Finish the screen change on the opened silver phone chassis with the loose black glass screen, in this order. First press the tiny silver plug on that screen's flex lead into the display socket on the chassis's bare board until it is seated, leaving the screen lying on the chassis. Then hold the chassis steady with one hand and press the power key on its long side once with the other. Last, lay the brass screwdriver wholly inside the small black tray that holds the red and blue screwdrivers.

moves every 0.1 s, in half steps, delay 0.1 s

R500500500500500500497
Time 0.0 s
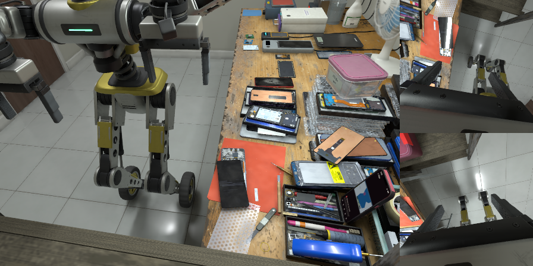C543 R402580353500600500401500517110e337536383 L483570367500600500401500517110e533524419

R510506503499500496500 L505510502
R522516506498500490494 L515524505500498500497
R537528511497500482500 L525542507
R549538515495502476493 L532554509500498500497
R552538516494502474500 L532556509500498500500e526582507
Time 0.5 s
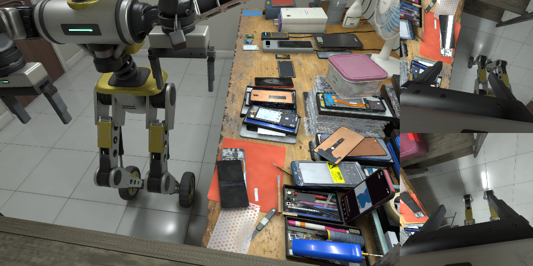C543 R408585355510599498402510517094e336538382 L487576369500600500401500516104e536531419

R546532514495500476500 L527550508e514552514
R540528514496500480500 L525544507e506506532
R542530513496500480492 L527548508499498498497e498474544
R554540517494502474500 L535562512500496500500e492460551
R565548521493502466493 L542576513500496500497
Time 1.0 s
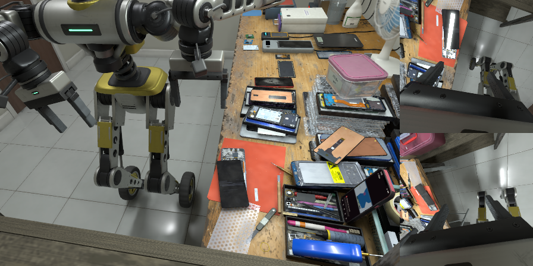C543 R421594359531595494407532517086e334547381 L495591371500600500401500514101e540540426

R570550524492500464500 L547580515500496500500
R571550521492500464493 L547582515
R572548523492502464500 L546582514500496500500
R571548521492502464492 L545582514500496500495
R569548522492502464500 L543578515499496498500
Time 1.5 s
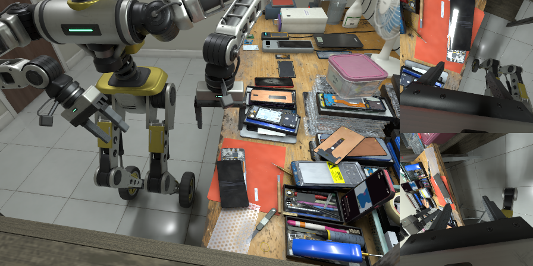C543 R440608366560579487423561515064e335563380 L507613375499600500401499511093e538533435

R570548524492502464493 L541572511
R570548524492500464500 L532562509502498499500
R569548522490502465493 L522554506
R567546521490502465500 L510542504
R565546521492502464492 L503530501
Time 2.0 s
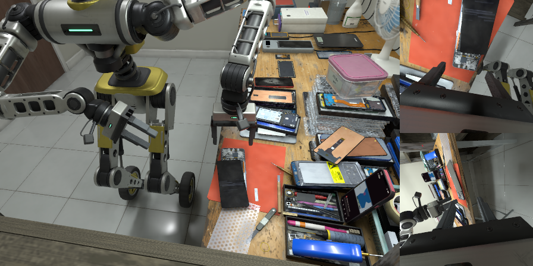C543 R460621373583553481448585510050e341587384 L516631378500600501400500509093e538535433

R567548521492502464500e542616573 L500516500
R567548521492502464493e550614592 L500506500
R565546521491502467500e557600598
R562548520491502467494e561574588
R555544519492502469500
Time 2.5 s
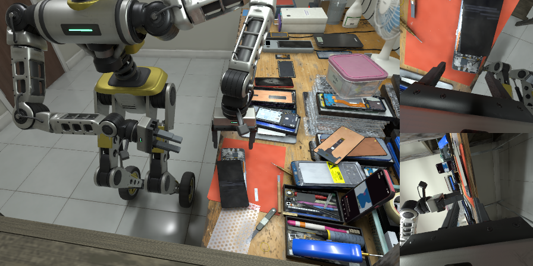C543 R478633379595522478479598505029e354617405 L516634378500600501400500509093e539536431

R547538515493502473497 L500500500
R539530512495502478500e548506517
R530520510496502484500e538498504
R515510505
hold
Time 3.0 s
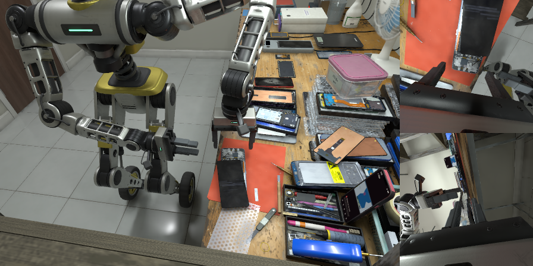C543 R489641384597500477500600500026e368623414 L516634378500600500400500509093e539536431

R499502498
hold
L500502500498500501496
L500514500
L500528500500498500500
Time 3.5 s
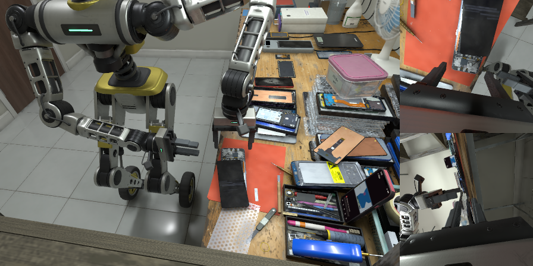C543 R489642383597500476500600500026e368622414 L516635378500600500400500509089e539536431

L502530499
L500526500
L500522500
R500500500 L500520500
hold
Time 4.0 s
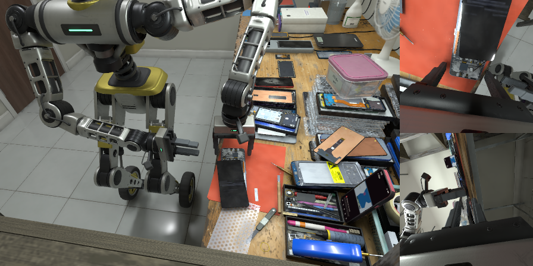C543 R489642383597500476500600500026e368622414 L516642377500600500400500508089e540540428

L500502500
hold
L500500500500500500480
hold
hold
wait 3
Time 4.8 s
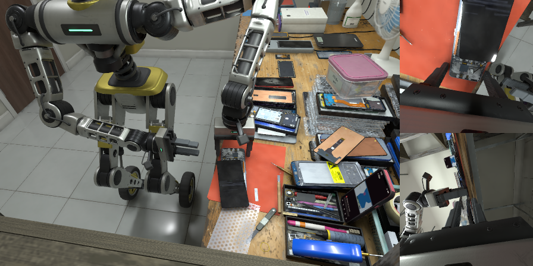C543 R489642383597500476500600500026e368622414 L516643377500600500400500508073e540541427

hold
hold
L497500499
L496500500500496500500
L491500499500492500500
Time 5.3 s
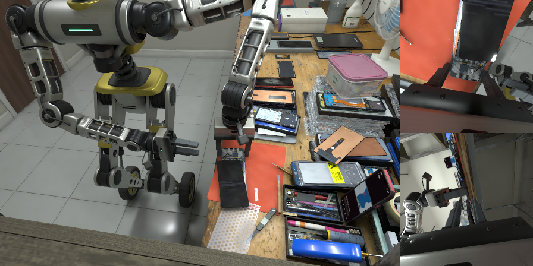C543 R489642383597500476500600500026e368622414 L516643377500600500400500508074e540541427

L489500500500490500500
L487500501500488500500
L487500501500486500500
L485500500500484500500
L483500500500484500500
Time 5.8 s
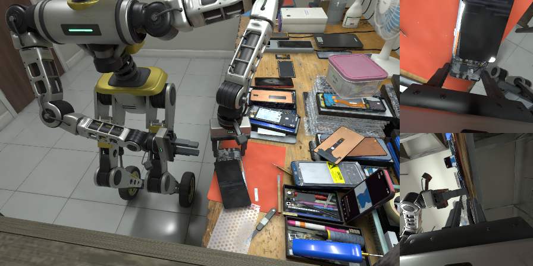C543 R489642383597500476500600500026e368622414 L513643378500600500400500496074e540542426

L483500500500484500500
L485500500500484500500
L485500500500486500500
L487500501500488500500
L490500502500492500500
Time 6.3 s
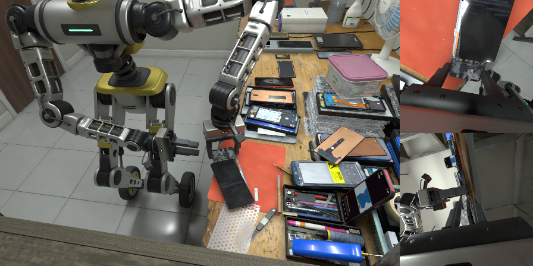C543 R489642383597500476500600500026e368622414 L508643378500600500402500481074e540544425

L492500501500494500500
L494500500500496500500
hold
hold
L500500500500500500510
L500500500500500500509
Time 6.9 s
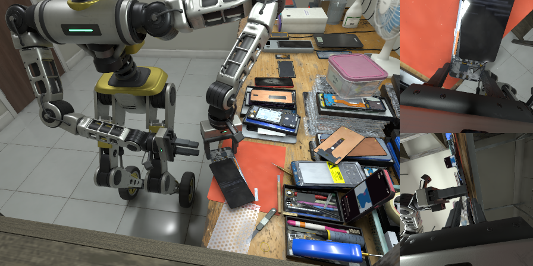C543 R489642383597500476500600500026e368622414 L507643378500600500403500477074e540544425

hold
hold
L500498500
L500490500
L500482500
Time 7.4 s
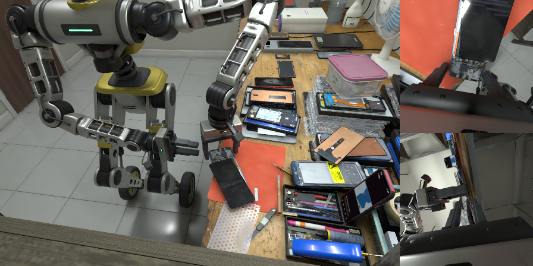C543 R489642383597500476500600500026e368622414 L507643378500600500403500477083e540544425

L500476500
L500476500500500500460
L499484498500494500460
L496492495500486500460
L493496492500480500472
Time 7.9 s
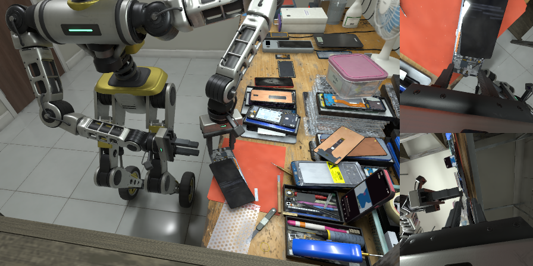C543 R489642383597500476500600500026e368622414 L507637378500600500403500475043e540541427

L493496492500480500500
L495496493500482500500
L496498495500488500500
L497500497500494500500
L499500498
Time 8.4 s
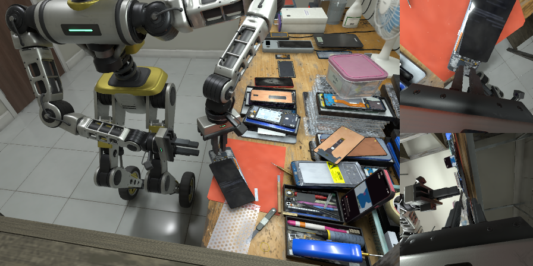C543 R489642383597500476500600500026e368622414 L505636376500600500408500460015e540543426

hold
hold
hold
L500510500500498500500
L499518498
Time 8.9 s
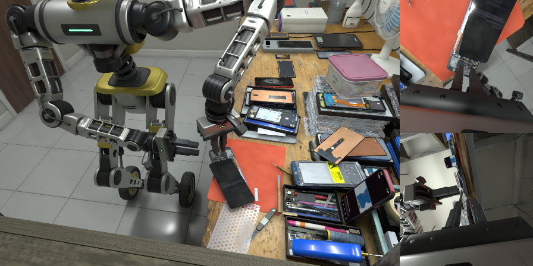C543 R489642383597500476500600500026e368622414 L505636376500600500409500459015e540543426

L499518498
L500514500
L498512501
L500510500
L500506500
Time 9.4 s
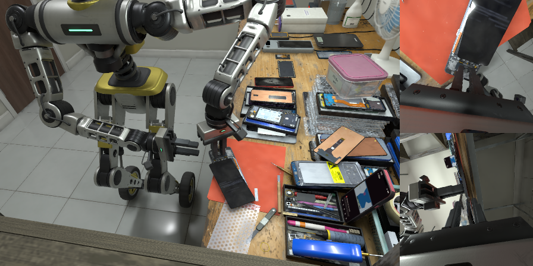C543 R489642383597500476500600500026e368622414 L505640375500600500409500458015e541546424

hold
L500502500500498500494
hold
L502502499500500500497
hold
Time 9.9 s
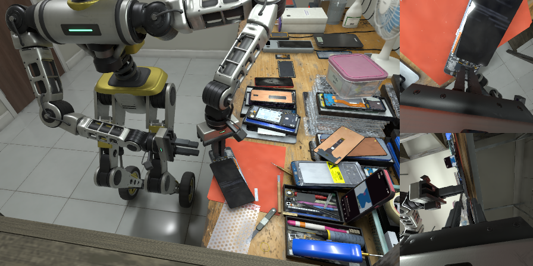C543 R489642383597500476500600500026e368622414 L505641375500600500409500458008e541546424

hold
hold
L503500501500500500497
L503498501
L500498500501500497504
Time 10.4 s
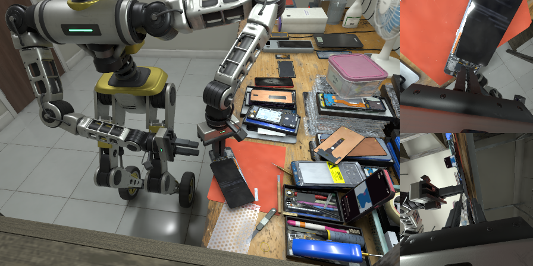C543 R489642383597500476500600500026e368622414 L505641375500600499409499458006e541546424

hold
L500500500500500500500
hold
hold
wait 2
L502498499500492500500
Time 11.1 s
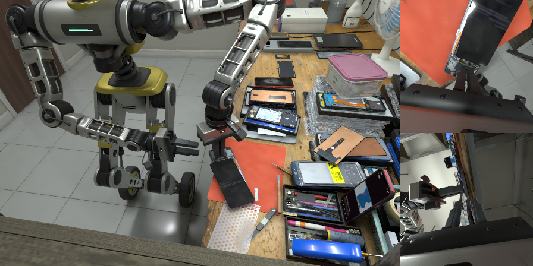C543 R489642383597500476500600500026e368622414 L505640375500600500409500458006e541546424

L502498499500482500500
L504500499500474500500
L506500498500468500500
L506498498500466500500
L504498499500466500500
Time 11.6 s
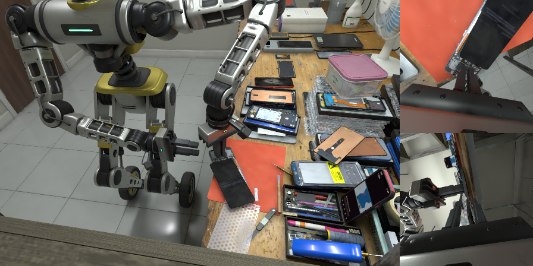C543 R489642383597500476500600500026e368622414 L506640375500600500419500442006e541546424

L504500499500466500500
L506500498500466500500
L506500498500464500500
L506500498500464500500
L506500498500466500500
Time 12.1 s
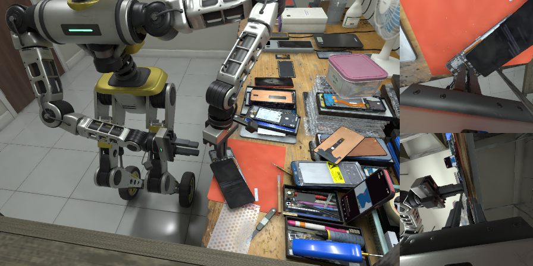C543 R489642383597500476500600500026e368622414 L507640375500600500442500418006e541545425

L506500498500466500500
L504500499500466500500
L504500499500466500500
L506500498498466501500
L506500498498466501500
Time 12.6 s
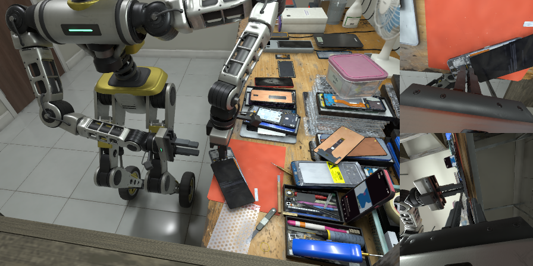C543 R489642383597500476500600500026e368622414 L508640374500600500472500404006e541545425

L506500500500466500500e503508507
L506500498500466500500
L504500499500468500500
L504500499500470500500
L504500499500476500500
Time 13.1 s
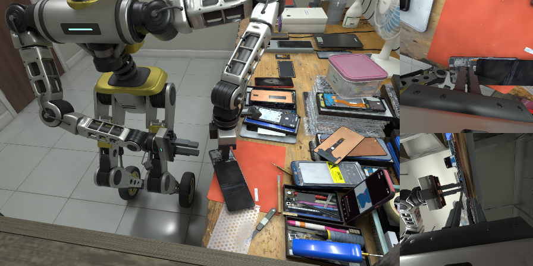C543 R489642383597500476500600500026e368622414 L510640374500600500504500400006e541546426

L502500499500484500500
L500500500500492500500
L500500500
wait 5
L500502500
L503502501500498500500
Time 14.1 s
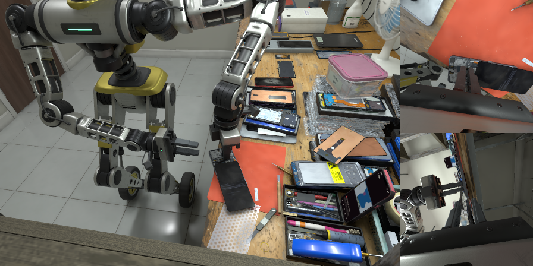C543 R489642383597500476500600500026e368622414 L510640373500600500518500402006e541546426

L503502501
L501504502
L500504500
L500502500500500500510
L500502500500500500506
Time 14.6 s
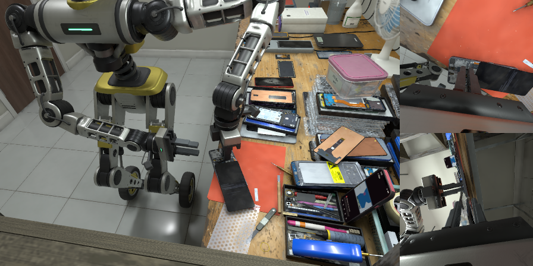C543 R489642383597500476500600500026e368622414 L511641374500600500518500402006e541546426

hold
hold
L500500500
L500498500
L500494500
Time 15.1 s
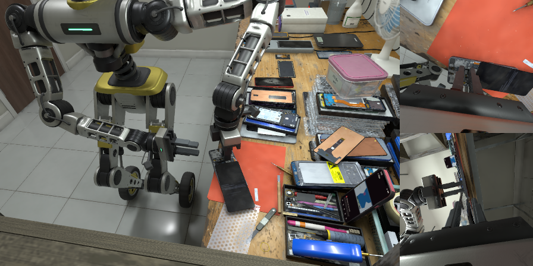C543 R489642383597500476500600500026e368622414 L511641374500600500518500402012e541546426

L500492500
L500492500
hold
hold
hold
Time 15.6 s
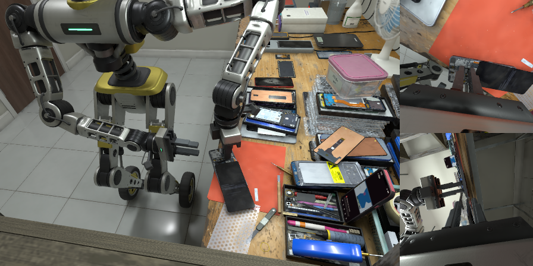C543 R489642383597500476500600500026e368622414 L511639374500600500518500402012e541545427

L499498503500496500496
L495498504502494499500
L496500506502494499497
L497502503
L499504503
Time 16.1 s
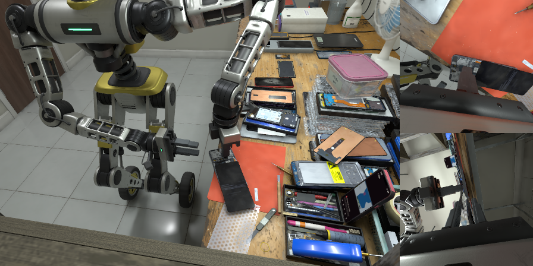C543 R489642383597500476500600500026e368622414 L510639375500600500522500402000e541545427

L498506501
L500508500
L500508500
L500506500
L501506502
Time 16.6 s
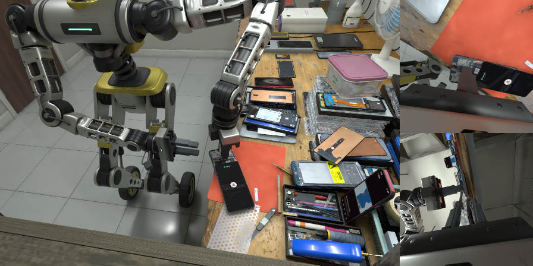C543 R489642383597500476500600500026e368622414 L510640375500600500522500402000e541546426

L501506502
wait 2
R515500494 L500502500
R529502491501500497500 L500494500
R532502489 L501482497
R528500489 L508472493
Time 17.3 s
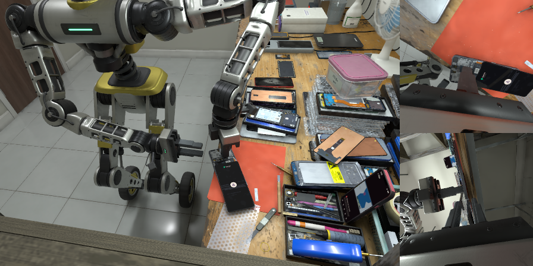C543 R493642382597499476501600500026e372621413 L510639375500600500522500402000e541545426

R527500491 L524480480500500504500
R525502492 L542494466499500507500
R521502494 L549500461499500507500
R517500495501500502474 L548502463499500507500
L537504470498500505500
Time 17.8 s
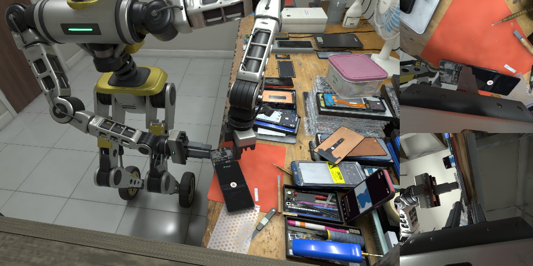C543 R500642380597499476501600500026e381617411 L519636367496600500522501402000e541545427

L526510479499500503500
R500500500 L515516490
L507522497500500500500
L502522499
L500520500
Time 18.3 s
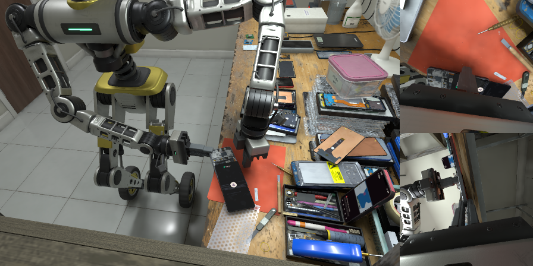C543 R500642380597500476500600501007e382616411 L524640363493600499522501402000e541548425

L500512500
hold
L500502500
hold
hold
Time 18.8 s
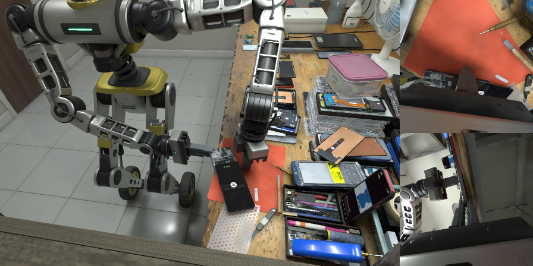C543 R500642380597500476500600501007e382616411 L524643363494600499522500402000e541549424

hold
L497500499
L493500499498500501500
L490500497
L491500499
R503500501 L491500499
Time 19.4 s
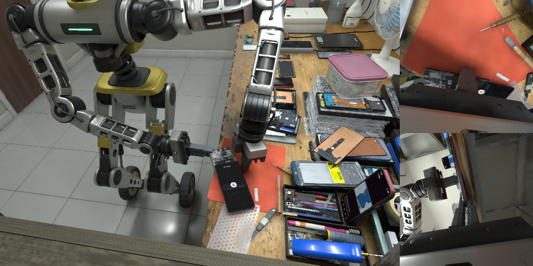C543 R501642380597500476500600501007e382616411 L523643363493600498522500402000e541549423

L491500499
R505498502 L492500497
hold
L497500499
R501498502 L501500502
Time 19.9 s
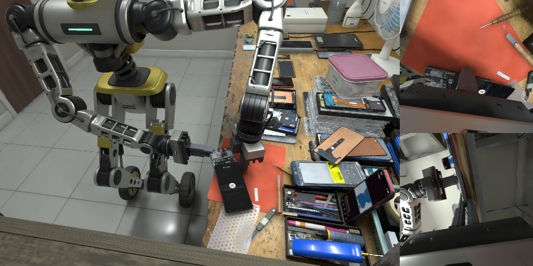C543 R501642380597500476500600501007e383617412 L522643363494600498522500402000e541550423

L505500502
R498498501 L510498503
L512500502
L507500501
R500500500
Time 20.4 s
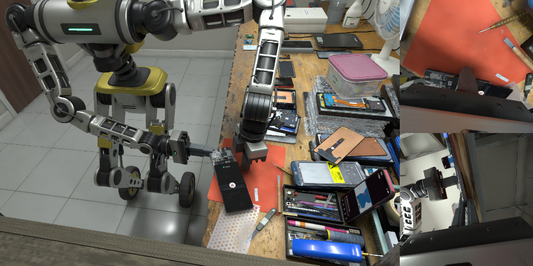C543 R500642380597500477500600501007e382616411 L524643363493600498522500402000e541549424

hold
hold
R500500500499500498519 L506482500500500500508
L513468501500502500510
L520468501499508498500
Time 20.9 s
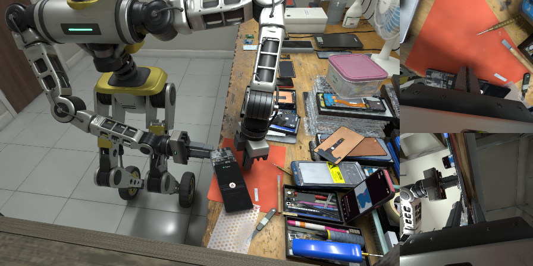C543 R501642380597499477501600501026e382616411 L525640363493600498522500402010e541548424

L521478498500516494500
L523488499499524492500
R498500501 L524496501496532491504
R490500502 L526500500497534488500
R478500505 L525502498497534488500
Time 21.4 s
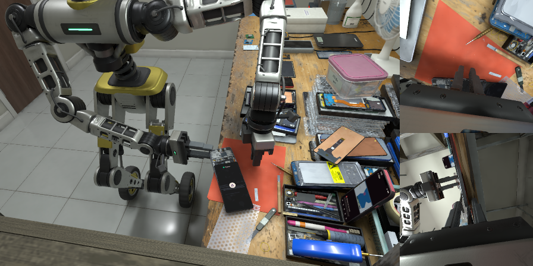C543 R500642380597499477501600500026e382616411 L531636364499600497501497400014e541545427

R467500509 L525502498498532490500
R459498510500500500508 L526500500496532489504
R453494512 L525500498496534489500
R448490515500500500512 L525500498497534488500
R441484515 L525500498497534488500
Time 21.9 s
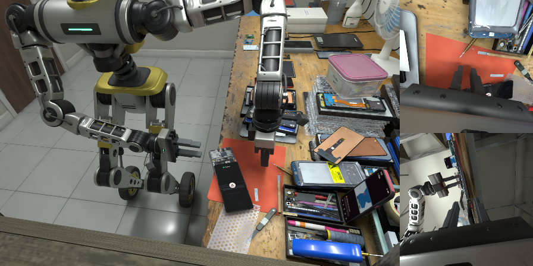C543 R489641383597500476500600501046e371621412 L538636363509599493469496405018e540543428

R437482515500500500509 L523500499498532490504
R441482515 L523500499498532490500
R450484514499500498505 L523500497496530489500
R461488509 L521500498496526491500
R473492507500500500500 L516500498497522493500
